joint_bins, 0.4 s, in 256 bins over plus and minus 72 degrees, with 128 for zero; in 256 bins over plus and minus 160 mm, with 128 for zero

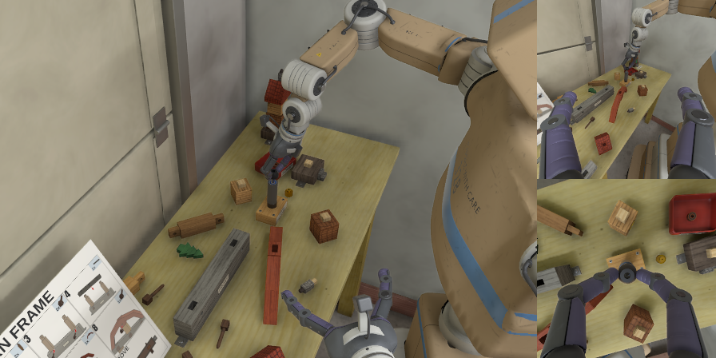R joints 97 43 -115 100 -69 -17 -86, 440 -367 149, 25 -19 -95, -61 -80 0, 21, tips 0 -18 146, 0 20 147. L joints 2 63 12 135 -48 26 169, 312 178 388, 25 -94 -22, -95 -28 12, 126, tips 0 75 146, 0 -74 147. Torso joints 591. Base. Camera 385 702 1035, 5 -76 -65, -100 -9 3

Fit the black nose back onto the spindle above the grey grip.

126 127 128 126 130 127 127 12 128 128 128 128 128 128 128 128 128 128 128 128 128 255 128 128 128 128 128 128 128 128 128 128
